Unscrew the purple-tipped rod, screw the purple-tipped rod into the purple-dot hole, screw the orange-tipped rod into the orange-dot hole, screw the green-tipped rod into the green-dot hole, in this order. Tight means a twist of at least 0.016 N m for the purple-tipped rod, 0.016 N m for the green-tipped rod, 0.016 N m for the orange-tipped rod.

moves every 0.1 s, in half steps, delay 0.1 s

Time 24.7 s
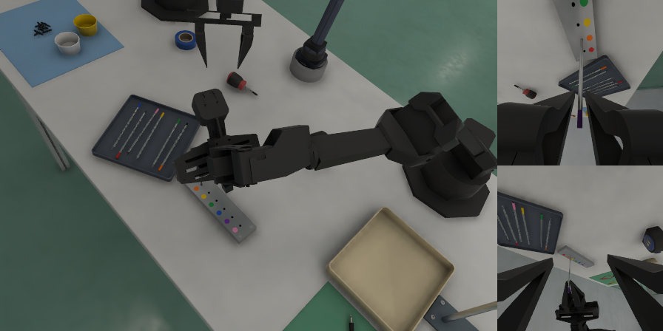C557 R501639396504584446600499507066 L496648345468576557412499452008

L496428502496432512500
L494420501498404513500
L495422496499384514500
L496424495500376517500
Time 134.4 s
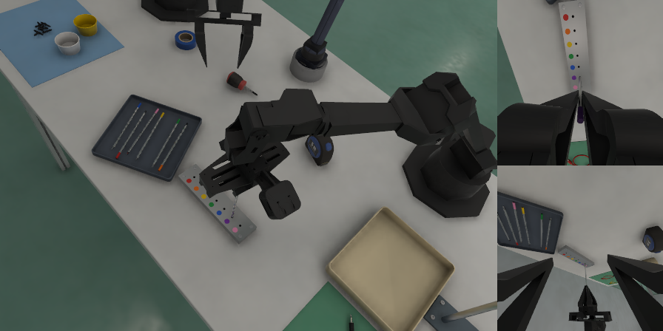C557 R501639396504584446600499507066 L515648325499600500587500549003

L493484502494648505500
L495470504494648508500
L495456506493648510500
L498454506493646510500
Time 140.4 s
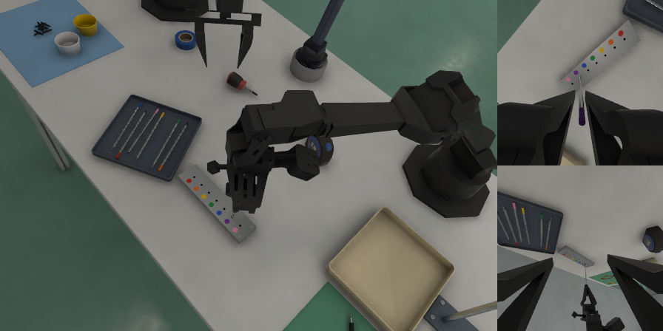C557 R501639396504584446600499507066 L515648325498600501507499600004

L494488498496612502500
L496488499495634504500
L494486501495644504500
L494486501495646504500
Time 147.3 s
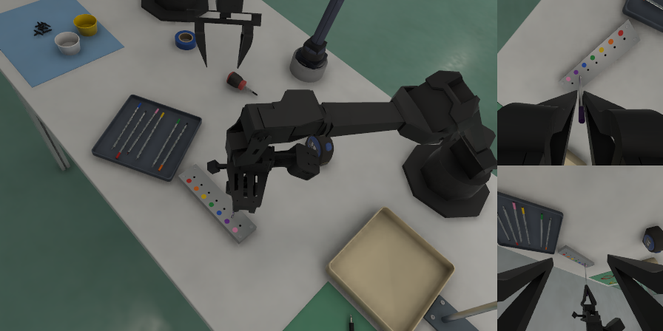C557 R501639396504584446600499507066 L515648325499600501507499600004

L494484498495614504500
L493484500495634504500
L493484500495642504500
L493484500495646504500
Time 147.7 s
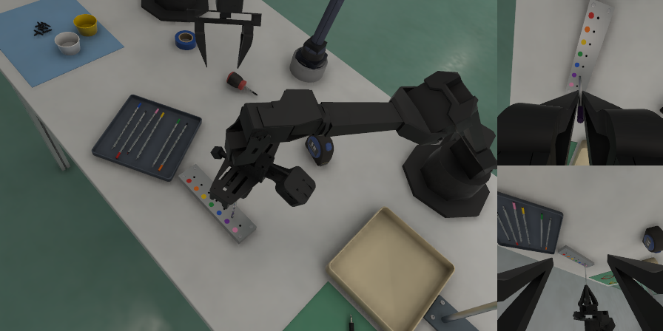C557 R501639396504584446600499507066 L515648325499600500569500572003

L494484501496646505500
L494484501496648505500
L493482502495646504500
L495468504494646505500
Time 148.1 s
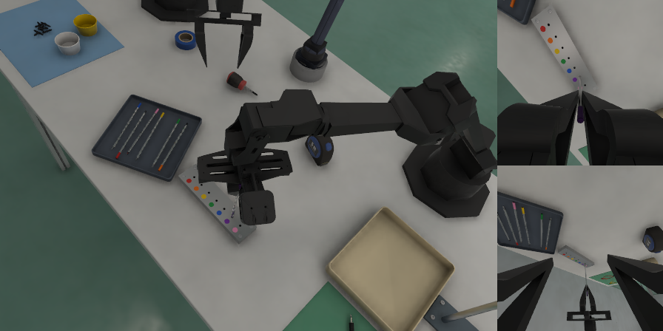C557 R501639396504584446600499507066 L515648325499600500600501498003

L496452505491646508500
L499448504493646510500
L499448504493648510500
L499448504493648510500
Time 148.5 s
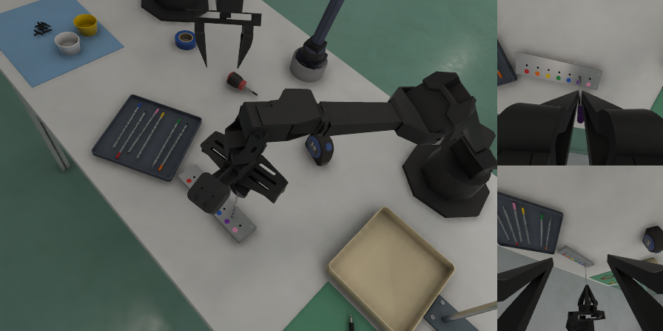C557 R501639396504584446600499507066 L515648325499600499574500433003

L499448504491646508500
L500448503491646508500
L500448503491646508500
L502448501493646510500
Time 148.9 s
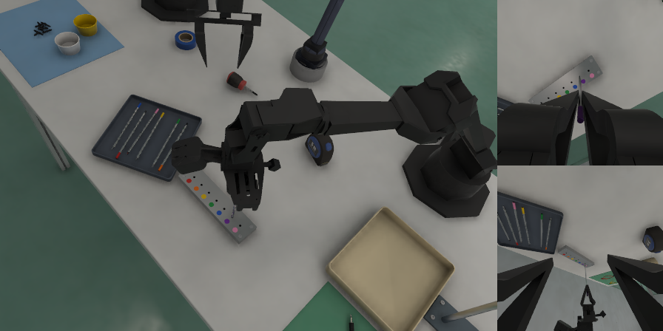C557 R501639396504584446600499507066 L514649325498600499501499400003

L502448501493646510500
L503448500493646510500
L501448498493644510500
L502448497493644510500
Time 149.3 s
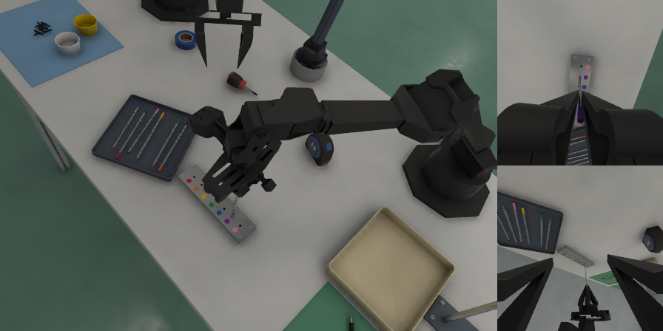C557 R501639396504584446600499507066 L515649325498600500420498440003

L502450497493644510500
L501458496492646507500
L498466493494646505500
L498474493495646504500
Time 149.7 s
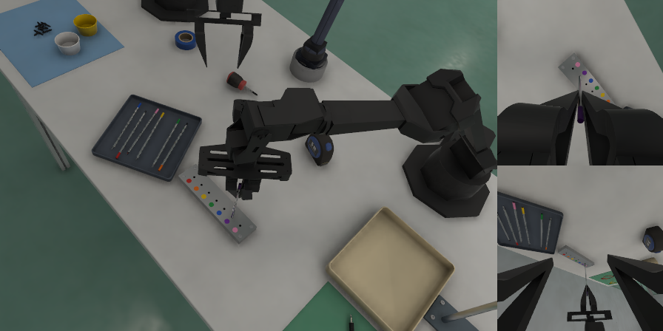C557 R501639396504584446600499507066 L515649325498600500402498518003

L498482493496640505500
L498482493496622505500
L496484495496594505500
L496484495498560506500
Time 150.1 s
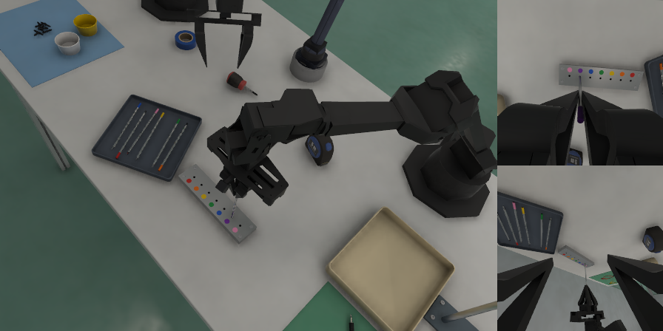C557 R501639396504584446600499507066 L515649325499600501438499578003

hold
hold
hold
L497466498498482509510
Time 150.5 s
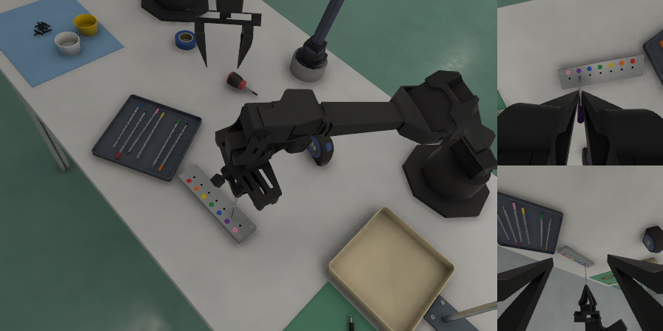C557 R501639396504584446600499507066 L515649325499600501448499586003

L498450499499458512509
L499446502499420512500
L499444504499390512500
L498444503500368513500
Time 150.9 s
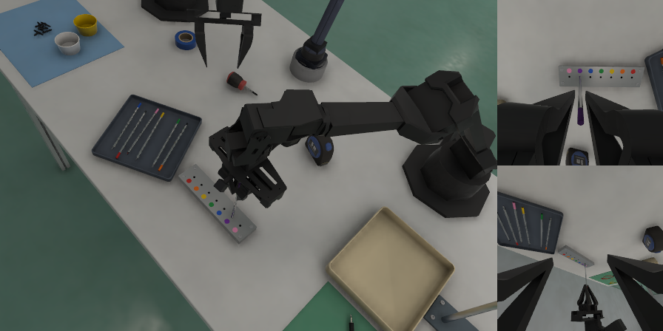C557 R501639396504584446600499507066 L515649325499600501427499569013

L496448505502360511500
L493466502501354508500
L493482500501354506500
L493486500502352504500
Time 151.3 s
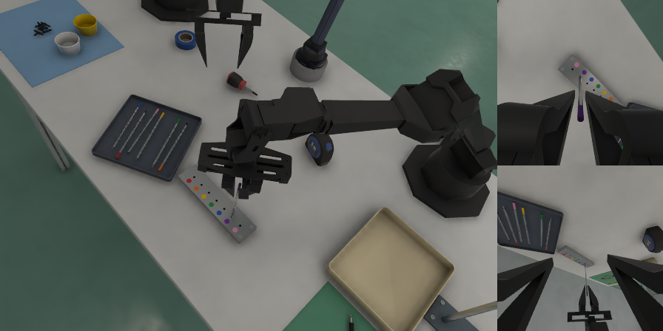C557 R501639396504584446600499507066 L515648325498600500401498486013

L494490501502352504500
L496490499503352502500
L496488499502352504500
L497486500502352504500
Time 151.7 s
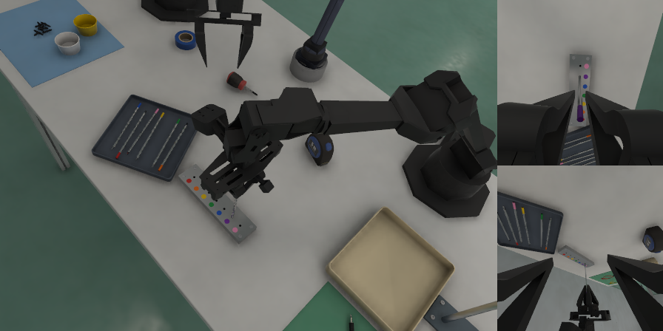C557 R501639396504584446600499507066 L514649325499600499444499417013

L497486500502352504500
L498486499502352504500
L498486496502352504500
L498486496502352504500
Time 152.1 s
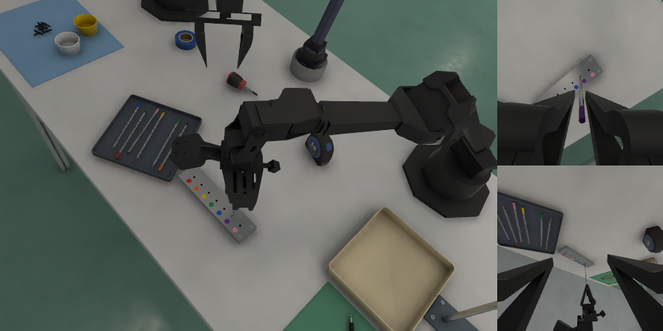C557 R501639396504584446600499507066 L514649325499600499524500403013

L499486494502350504500
L499484494502350504500
L499482494504350505500
L499480494504352505500
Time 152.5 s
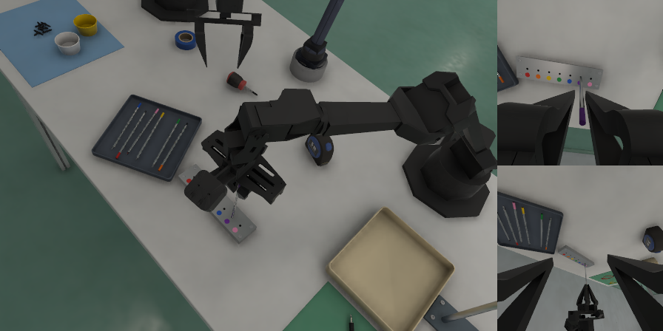C557 R501639396504584446600499507066 L514649325499600499589501454013

L499476494504352505500
L500464497504352508500
L500450500504350511500
L502448501504352511500
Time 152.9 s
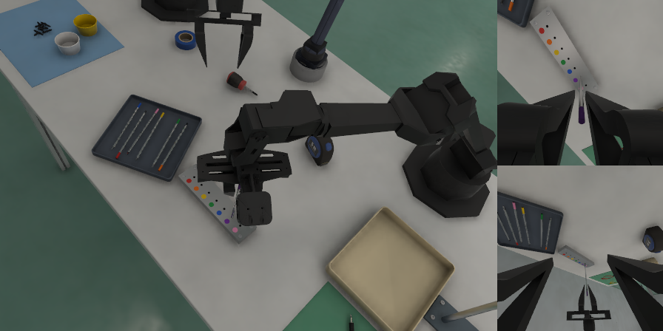C557 R501639396504584446600499507066 L515649325499600500594501535013

L502448501503352512500
L501446498503354512500
L500444497502360511500
L500446497502382511500
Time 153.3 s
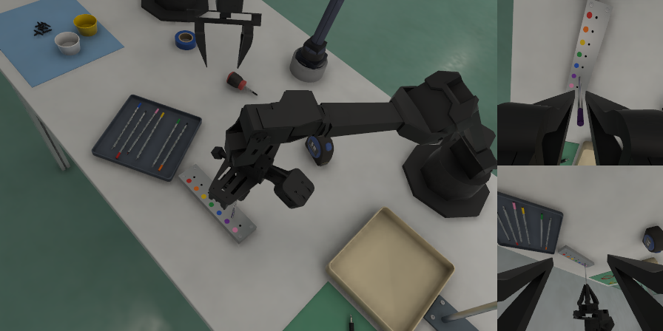C557 R501639396504584446600499507066 L515649325499600501547500589013

L500448497502410511500
L497448498499446512500
hold
L498448499
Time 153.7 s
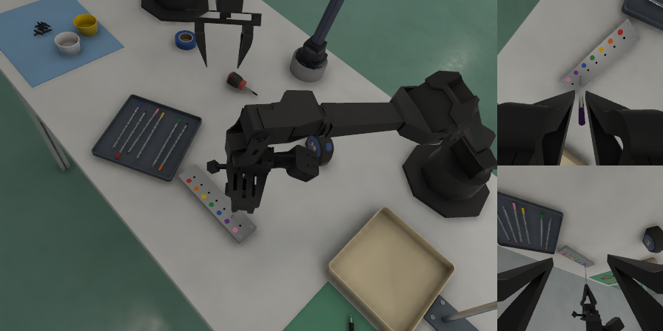C557 R501639396504584446600499507066 L515649325499600501499499600012

hold
hold
L495464496497522508487
L494478495496548505500
L494482495496586505500
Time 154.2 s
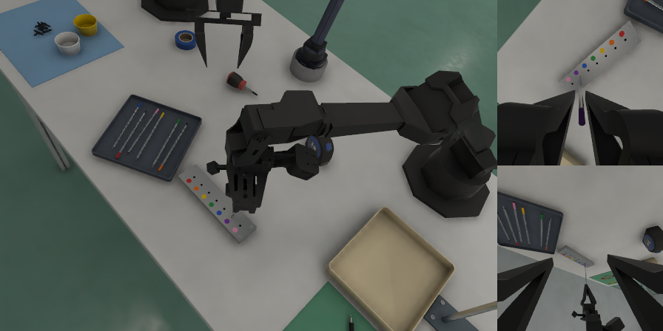C557 R501639396504584446600499507066 L515649325499600501500499600008

L494484495495614504500
L495484496495634504500
L494484498495642504500
L493484500495646504500
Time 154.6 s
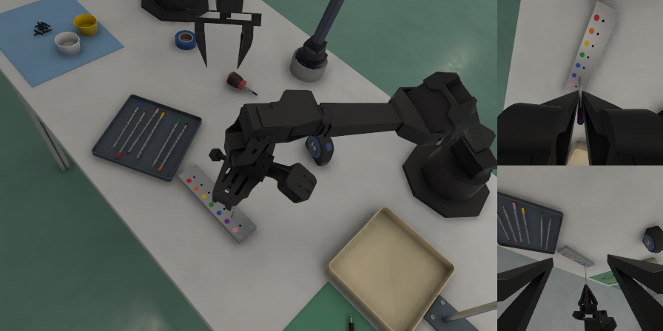C557 R501639396504584446600499507066 L515649325499600501554500584003

L493484500495646504500
L493484500495646504500
L494480501495646506500
L494466501494646508500
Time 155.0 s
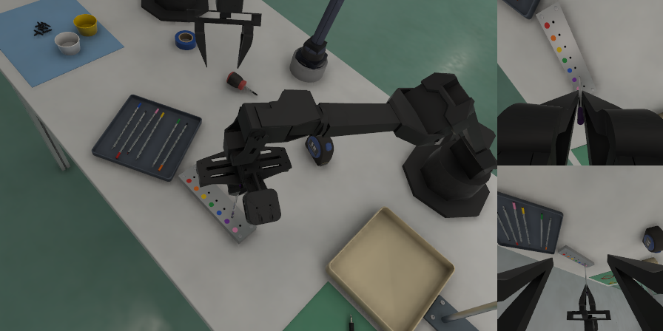C557 R501639396504584446600499507066 L515649325500600500600500508003

L496450502493646510500
L498446503492646511500
L498446503492646511500
L498446503492646511500
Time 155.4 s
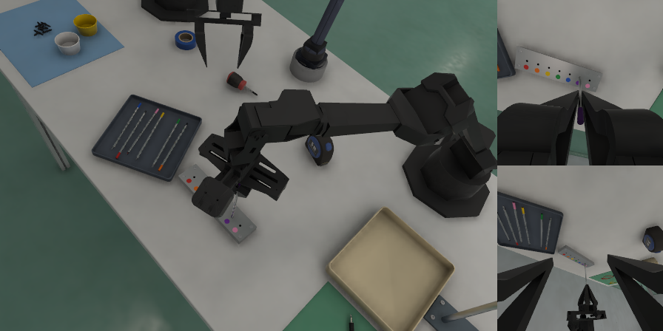C557 R501639396504584446600499507066 L515649325500600500574500432003

L498446503492646511500
L498446503492646511500
L499446502493646510500
L499448502493646510500
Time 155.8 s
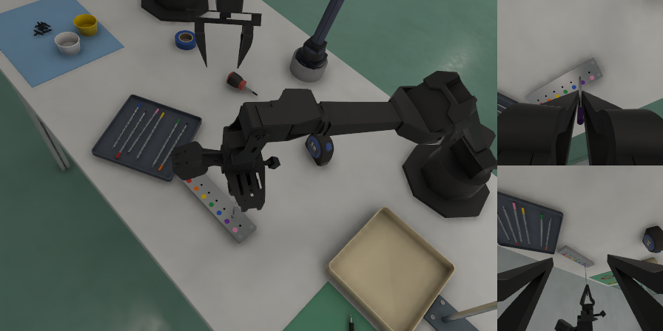C557 R501639396504584446600499507066 L515649325499600499500499400003

L500448500493646510500
L500448497493646510500
L501446496493644510500
L501446496493644510500
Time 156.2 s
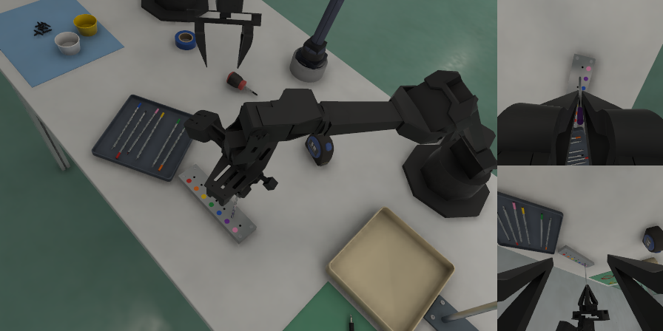C557 R501639396504584446600499507066 L515649325499600500426499432003

L501448496494644511500
L499456494496646509500
L498464493494646508500
L498472493495644506500
